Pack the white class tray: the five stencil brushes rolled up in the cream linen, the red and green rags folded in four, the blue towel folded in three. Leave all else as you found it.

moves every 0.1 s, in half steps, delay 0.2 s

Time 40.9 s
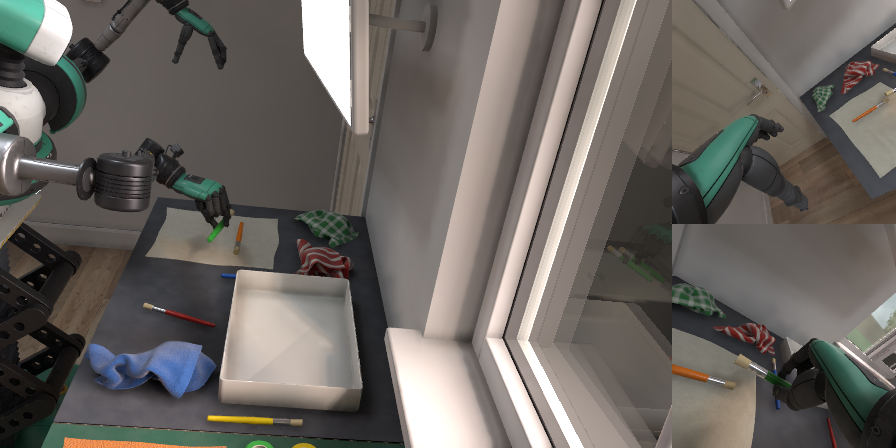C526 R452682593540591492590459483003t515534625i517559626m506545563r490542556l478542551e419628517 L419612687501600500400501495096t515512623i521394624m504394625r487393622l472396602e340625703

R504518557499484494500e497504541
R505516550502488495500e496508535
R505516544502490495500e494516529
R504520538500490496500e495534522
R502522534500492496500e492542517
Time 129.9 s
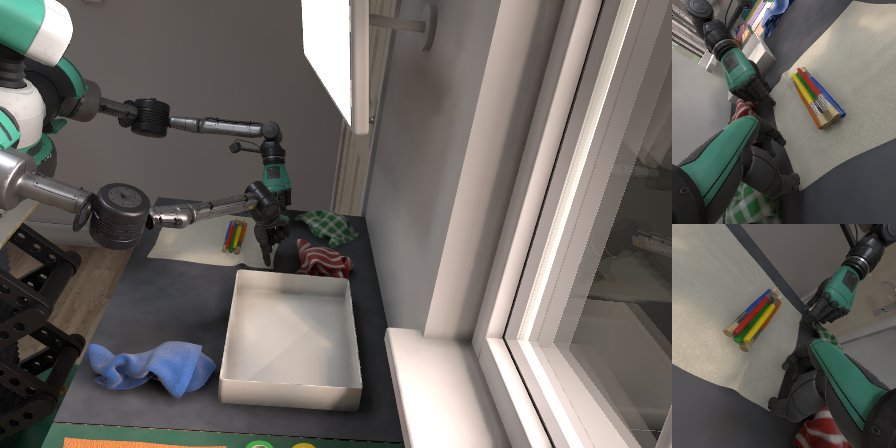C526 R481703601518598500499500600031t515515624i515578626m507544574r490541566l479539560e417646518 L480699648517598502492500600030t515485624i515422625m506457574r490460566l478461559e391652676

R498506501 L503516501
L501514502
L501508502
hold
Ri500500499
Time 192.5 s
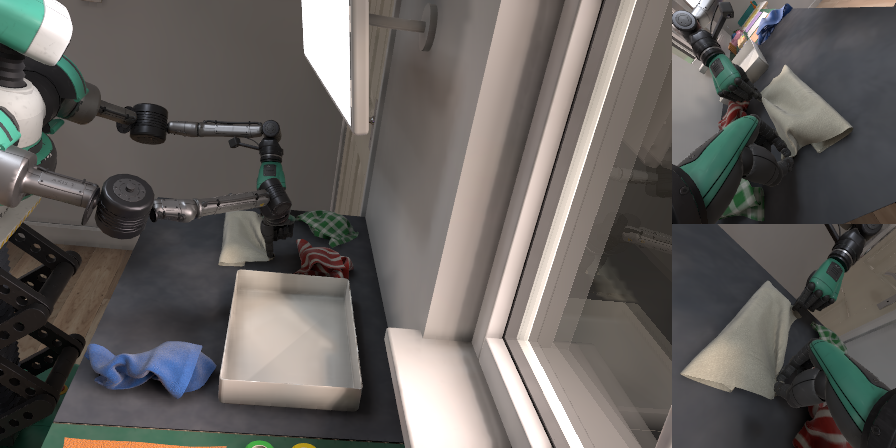C526 R482701601506600500499500600000t515539624i516553625m507545564r490543556l478541552e416645528 L475700653509600500496500600000t516460622i517446623m506455563r490457556l478459551e391655674

R504500498500500496500t500495500i499507500m499499509r500499506l501498506 L503500503t500493498i500506498m500500502r500501502l500500501
R505500496t500497500i499505500m499499508r500499504 L503500503499500498500t500502501i499498501m500501504r500501504l500501503
R505500496499500498500t500492500i499508500l500499504 Lt499508502i498492502m500501509r500503507l500501505
R505498496500500496500t500497500i500503500m500500502r500500502l500500502e503494492 L503500501t500509502i499491502m500501506r500502507l500501504
R505498496500500496500t500494500i499507500r500500502e503494488 L502500504t500510501i499491501r500501505
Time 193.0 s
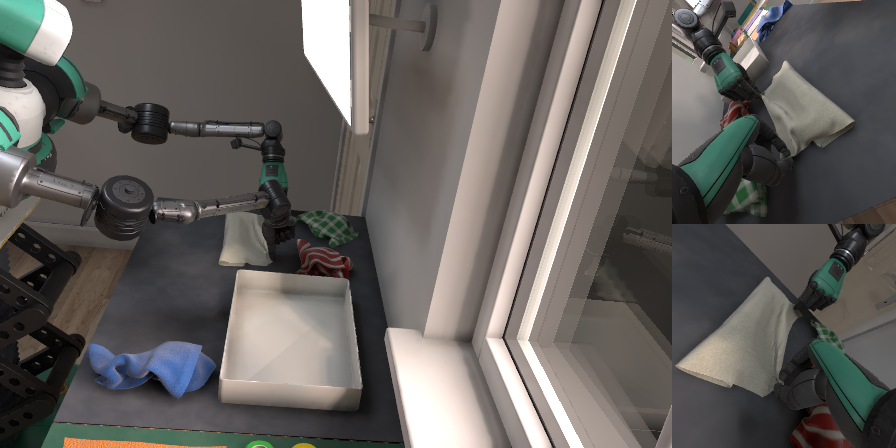C526 R484702601509600500499500600000t515536624i516557625m506543572r490541562l479539557e416646527 L477700654511599501495500600000t516460623i517446624m507456565r490458558l478459552e392655674

R504498494500500496500t500497500i499503500r500500502e501498488 L502498505501500497500t500503500i500497500m500500502l500500502
R504492494500500496500t500494500i499506500r500500502 L505492506501498497500t500505500i500495500m500500502r500500502
R504480494499502494500t500497500i500503500 L507482506500498496500t500502500i500498500m500500502r500500501l501500502
R501470493500504491500t500495500i500505500 L505474506500498496500t500505500i500495500m500500502
R501464493500504491500t500498500i500503500 L506468508500496496500t500502500i500498500
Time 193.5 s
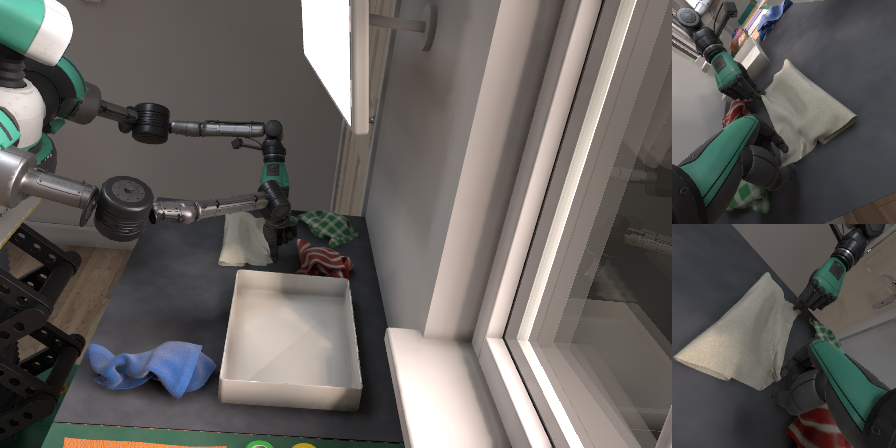C526 R485701599513599500499500600010t515529624i515564625m506543574r490540565l478539559e417645525 L478700655512599501495500600010t515471624i516435625m507457572r490460566l478460557e392655674

R502462495500504491500t500495500i500505500 L507468506500496496500t500505500i500495500l500501501
R503468497 L505474506500496496500i499497500
R501482497501502497500 L502484505
hold
hold
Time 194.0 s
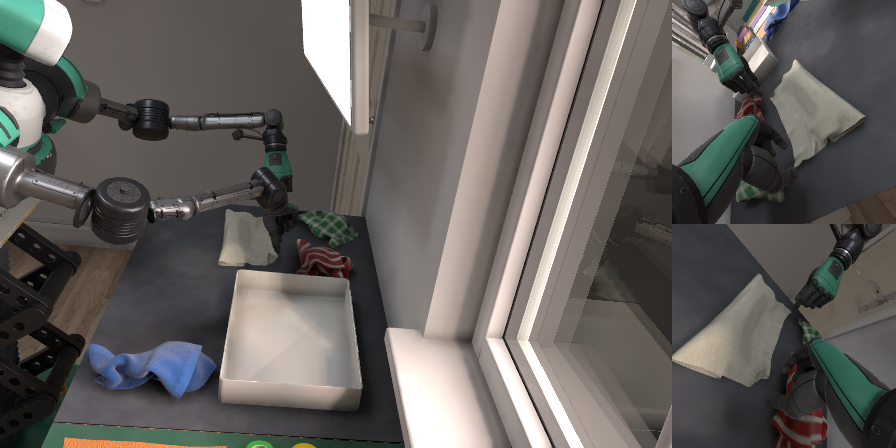C526 R486693598520598500502500600019t515523624i515571625m506543574r490540566l478539559e417642518 L480692657517599501492500600019t515477624i515429625m507457574r490460566l478461559e391653675

hold
R494494507498506501500t500498500i499502500 L499500498
R490488511499514503500t500497500i499503500
R487484515500520504500t501497500i500503500
R485484516498522505500t500497500i500503500
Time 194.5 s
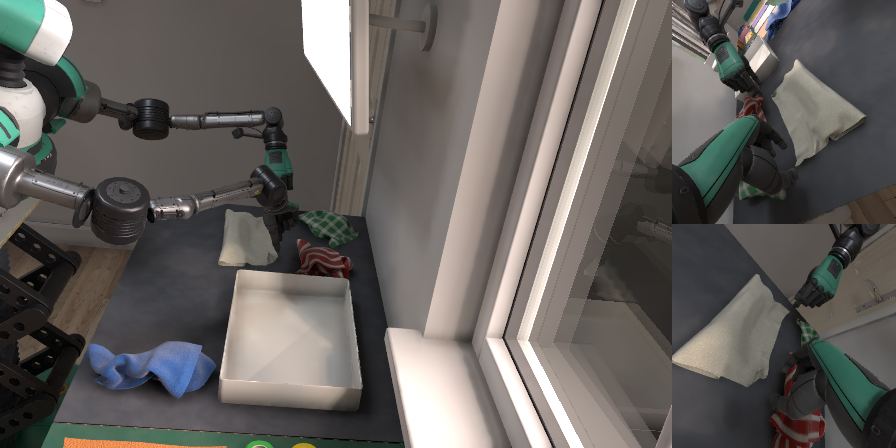C526 R486692598520598499504500600021t515521624i515572625m506543574r490540566l478539559e418642517 L480692657517599501492500600020t515478624i515429625m507457574r490460566l478461559e391653676

R484484518498524505500t500497500i500503500
R484484518500526504500e504480500
R484488518500526504500t500497500i500503500e504478500
R484492518500524504500
R482496519501524506500t500496500i500503500
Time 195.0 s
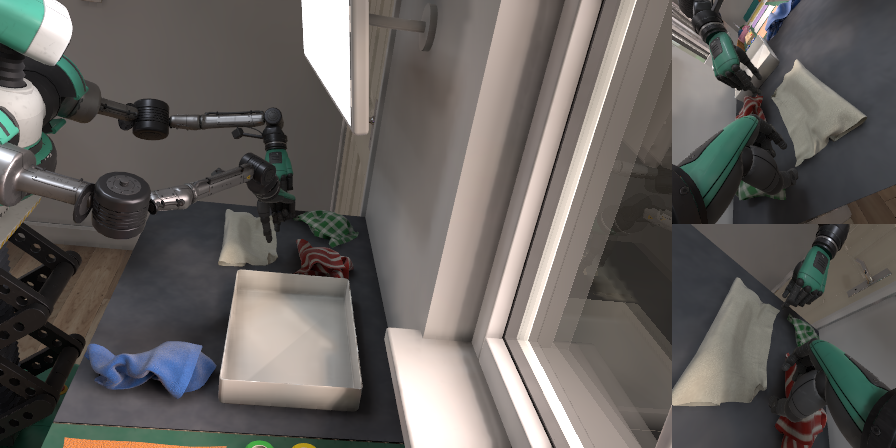C526 R482688602515599494526502597028t515517624i515577625m506543574r490540566l478539559e418638516 L480692657517599501492500600020t515478624i515429625m507457574r490460566l478461559e391653675

R482496519501526506500
R482498519500528504500t500497500i500503500
R482498519500528504500
R480500520500528504500t500497500i500503500
R480500518501530506500
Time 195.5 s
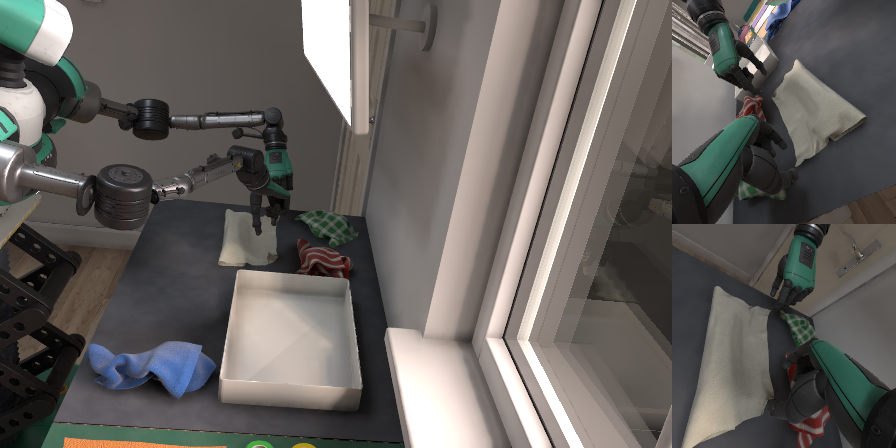C526 R477687607508599490549504587034t515513624i515581625m506543574r490540566l478539559e419635518 L480692657517599501492500600020t515478624i515429625m507457574r490460566l478461559e391653676

R479500521501530506500t500497500i500503500
R480500520500530504500
R479500521500532504500t500497500i500503500e499488522
R478500519501532506500
R479500521502530505500t500497500i500503500
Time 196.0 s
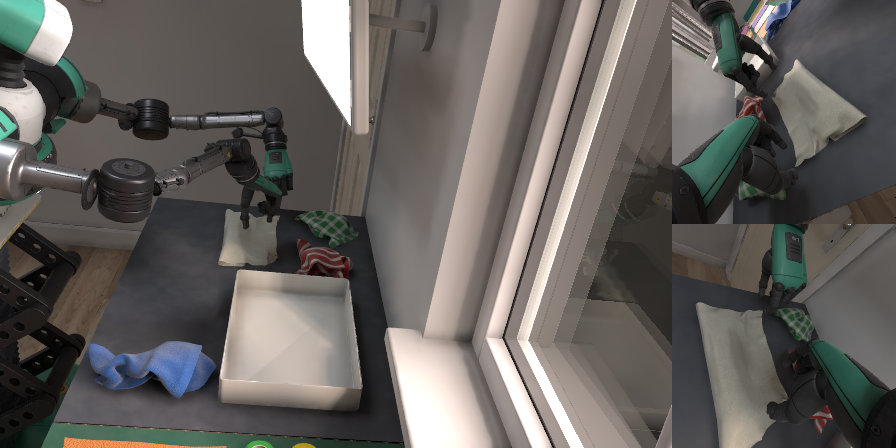C526 R472687612501599489570507571040t515509624i515585625m506543574r490540566l478539559e419634523 L480692657517599501492500600020t515478624i515429625m507457574r490460566l478461559e391653676

R480500518502530505500
R480500518502530504500t500497500i500503500
R480500518502530504500
R480502518502528504500t500496500i500503500
R481502517502528504500t500498500
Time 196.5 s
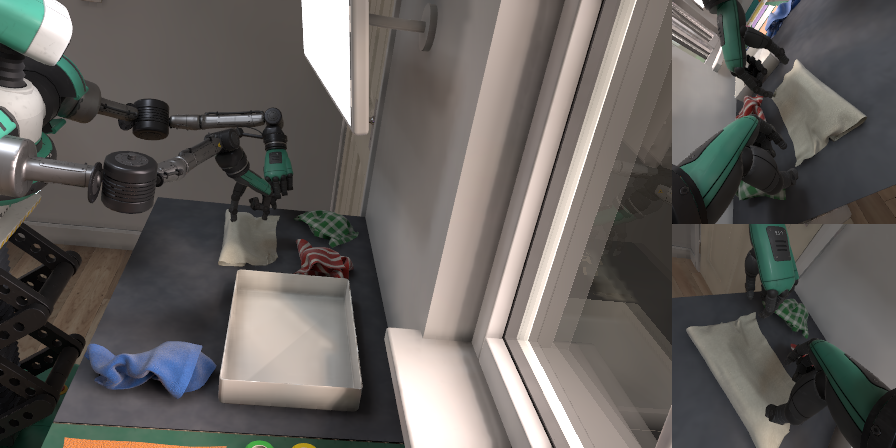C526 R466687617493599491588510547046t515505624i515589625m506543574r490540566l478539559e418632529 L480692657517599501492500600020t515478624i515429625m507457574r490460566l478461559e391653675

R482502515502526504500t500497500i500503500
R482500515502524504500e496494524
R484500514502522504500t500496500i500503500
R486500513502520504500t500498500
R487500510502520504500t500497500i500503500
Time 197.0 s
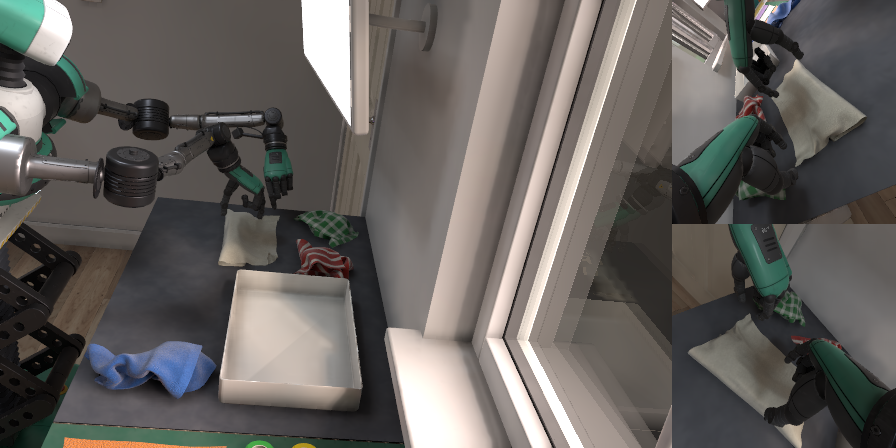C526 R461688622489599496596512523052t515501624i515593625m506543574r490540566l478539559e417632536 L480692657517599501492500600020t515478624i515429625m507457574r490460566l478461559e391653675

R489500509501516502500
R494500505500508500500
hold
hold
Rt500499500i501501500m500500501
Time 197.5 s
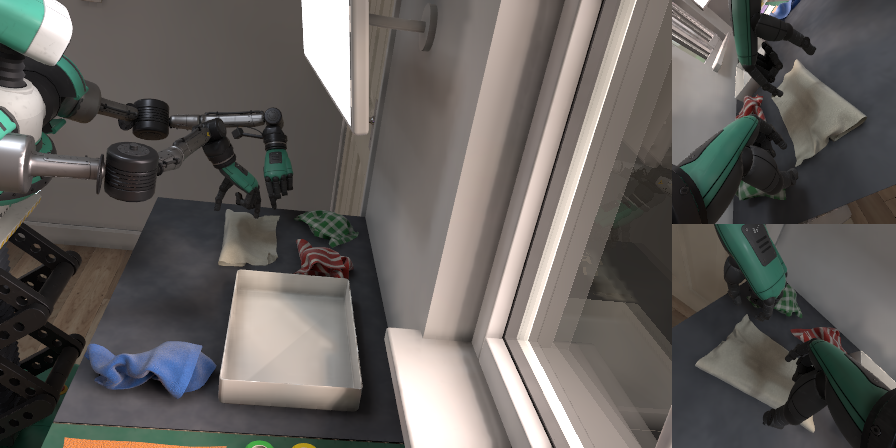C526 R458688625486599499599514509058t515497624i515597625m506543574r490540566l478539559e416633540 L480692657517599501492500600020t515478624i515429625m507457574r490460566l478461559e391653675

Rt500498500i502503500m500501511r500500503l501499501
Rt500495500i504506500m498512532r499501525l502497513
Rt501493499i505507499m498539546r497526550l499509538
Rt501494499i504505499m498558536r497556549l493540546
Rt500496499m500541516r499556527l491566525
Rm500522501r500538505l493551504
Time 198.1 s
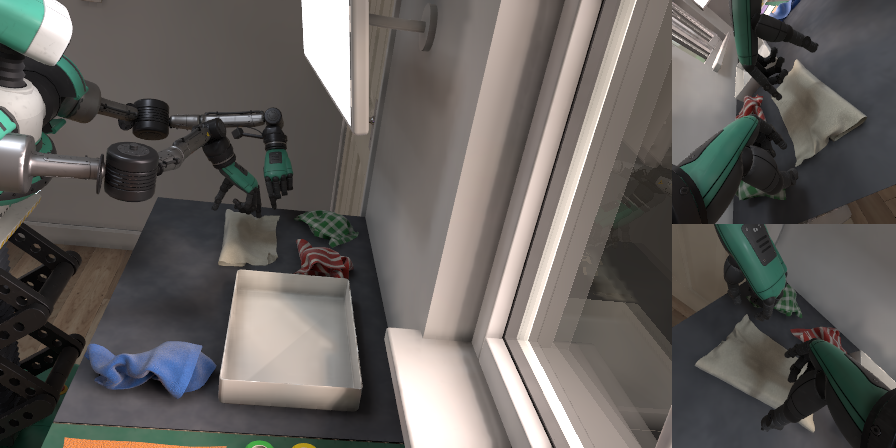C526 R458688625486599498599514509080t515491624i520604625m504568619r488553608l479541590e416633540 L480692657517599501492500600020t515478624i515429625m507457574r490460566l478461559e391653675

Rm500511499r500517498l500522495
Rr500509498l501507497
Rm500504500r500504499l501505497
hold
R500502500t500502501i500498501m500497500r500498500l500500501
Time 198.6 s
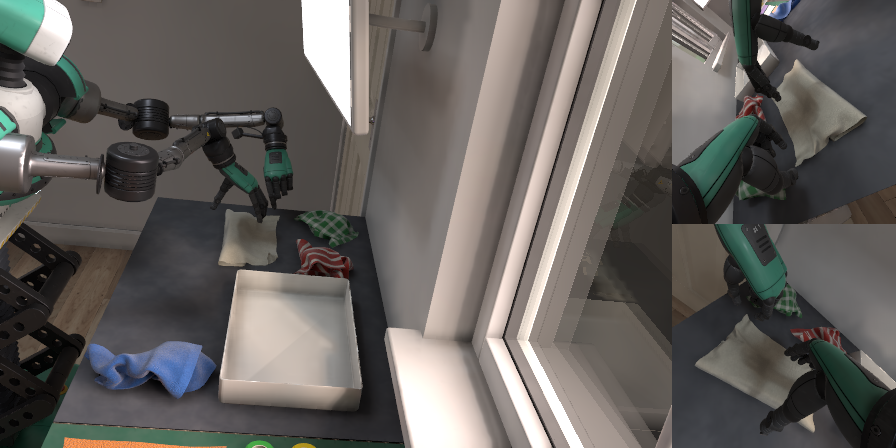C526 R458688625486599498599514509096t515488623i521606624m504606625r487606622l472602604e416633540 L480692657517599501492500600020t515478624i515429625m507457574r490460566l478461559e391653675

R498508501
R498514501501500497500t500504501i500496501m500495500r500495500l500497502
R498516501t500505502m500498500
R499516498501500497500t500503501i500501500m500498500r500498500l500498501
R500518500t500503500i500501499m500497500r500497500l500498501
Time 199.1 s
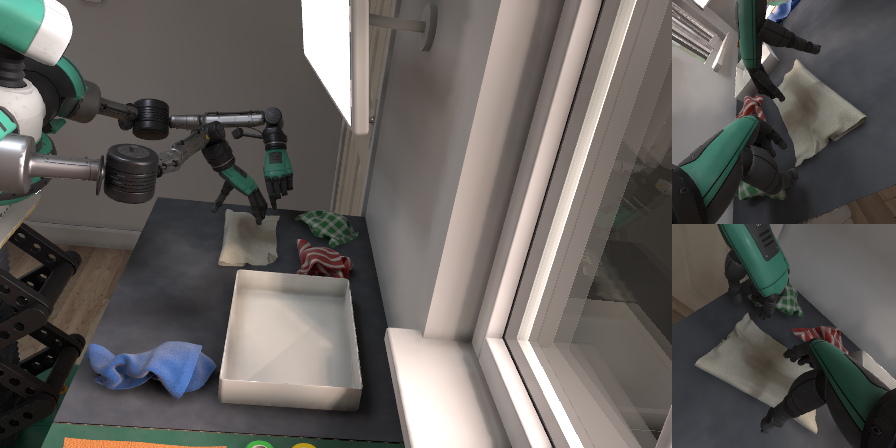C526 R458690625487599499599513509095t515491624i521600626m504602625r487603622l472601604e416633540 L480692657517599501492500600020t515478624i515429625m507457574r490460566l478461559e391653675

R500520500501500497500t500503500m500495500r500495500l500497501
R498520501500500496500t500503500m500495500
R497518499t500504500i500497499m500495500r500495500l500500501
R497518499501500497500m500496500l500497502
R500518500t500503500i500505499m500496500r500496500
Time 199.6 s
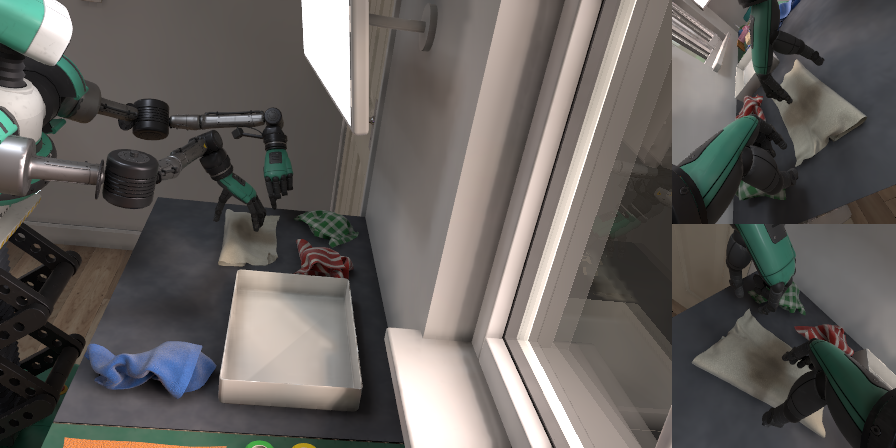C526 R458696625490599499599510509084t515497625i521596627m504596625r488597622l472598605e416636540 L480692657517599501492500600020t515478624i515429625m507457574r490460566l478461559e391653675

R500518500500500496500t500500499i500507499m500499500r500498500e496520502
R498518501t500505501i500499500m500498500r500498500l500497501e496526500
R497516499500502496500t500501500i500500499m500498500e496524500
R499516498t500504500i501499498m500497500r500497500l500498501e496518500
R500512500501500497500t500501499i501499498r500498500
